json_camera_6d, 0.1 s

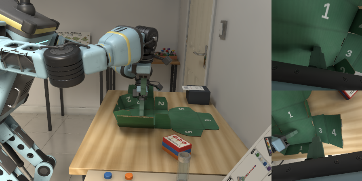R 29 4 907, -1 91 42, -9 42 -90, 0. L 27 108 1096, -4 98 -20, -5 -20 -98, 0. Base. Camera 437, 2 -96 -29
{"right": {"position": [0.029, 0.004, 0.907], "rotation": [0.996, 0.051, -0.076, -0.091, 0.416, -0.905], "gripper": 0.000}, "left": {"position": [0.027, 0.108, 1.096], "rotation": [0.998, 0.026, -0.060, -0.054, -0.200, -0.978], "gripper": 0.000}, "base": [0.000, 0.000, 0.000]}

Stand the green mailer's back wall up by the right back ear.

{"right": {"position": [0.032, 0.006, 0.907], "rotation": [0.998, 0.043, -0.051, -0.065, 0.417, -0.906], "gripper": 0.040}, "left": {"position": [0.026, 0.119, 1.099], "rotation": [0.998, 0.034, -0.057, -0.050, -0.190, -0.980], "gripper": 0.000}, "base": [0.000, 0.000, -0.001]}
